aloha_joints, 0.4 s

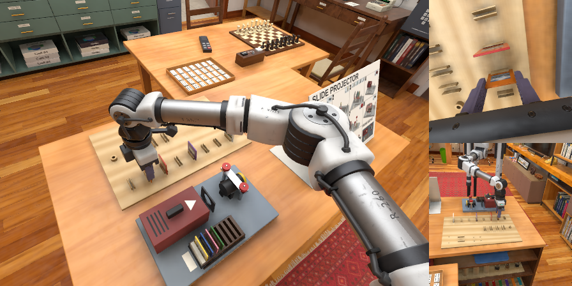R joints 13 88 -99 77 -90 81 -46, 784 260 52, 0 0 -100, -94 -35 0, 49. Torso joints 668. Base. Camera 402 205 578, 62 -24 -75, -26 -96 9
[0.224, 1.536, -1.721, 1.345, -1.572, 1.416, -0.802, 0.45, 0.668, 0.000, 0.000, 0.000]

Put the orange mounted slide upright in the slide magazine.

[0.275, 1.604, -1.670, 1.439, -1.525, 1.476, -0.766, 0.40, 0.666, 0.000, 0.000, 0.000]
